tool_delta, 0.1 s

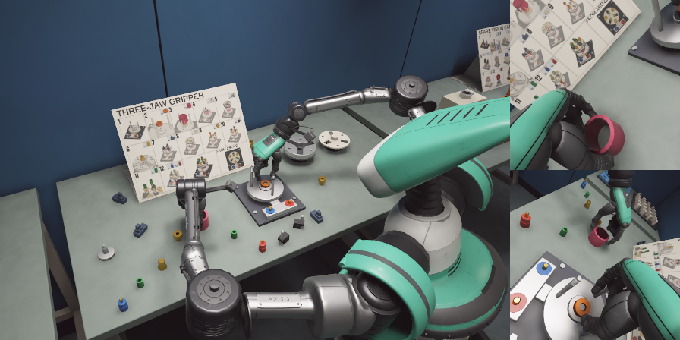R 51 752 926, 0 100 -2, -88 -1 -47, 20, tips 15 23 124, 15 71 125, 6 45 65, -10 42 58, -22 41 52. L -150 800 793, 0 100 0, 23 0 -97, 40, tips 15 -9 125, 15 -84 126, 6 -44 74, -10 -40 66, -21 -39 60. Base. Camera 840, 1 62 78, 100 -2 0

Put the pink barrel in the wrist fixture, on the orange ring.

R500500463500500500501t500499500i500501500m500499507r500499506l501499504 L500500500500500500495t500497500i500504500m500500500r500500500l501501500
